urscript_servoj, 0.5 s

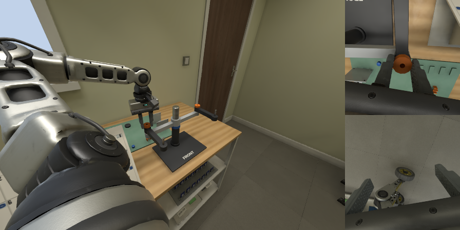R joints 91 135 -123 122 -109 63 -128, 100 -500 792, 0 0 -100, -87 -50 0, 110. L joints 44 122 -51 118 109 -77 83, 241 489 1001, 0 0 -100, -99 16 0, 30. Torso joints 397. Base. Head 55 30. Camera 90 73 1296, 50 71 -50, 82 -57 0
servoj([1.5822, 2.3523, -2.1521, 2.1296, -1.9107, 1.0990, -2.2322]) # right
rq_move(0) # right
servoj([0.7631, 2.1319, -0.8863, 2.0648, 1.9062, -1.3518, 1.4468]) # left
rq_move(186) # left
set_torso([0.397])
set_base([0.000, 0.000, 0.0000])
set_head([0.9601, 0.5224])

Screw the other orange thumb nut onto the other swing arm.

servoj([1.5818, 2.3517, -2.1498, 2.1309, -1.9101, 1.1014, -2.2308]) # right
servoj([0.7615, 2.1313, -0.8791, 2.0640, 1.9085, -1.3551, 1.4483]) # left
rq_move(254) # left
set_base([0.000, 0.000, -0.0002])
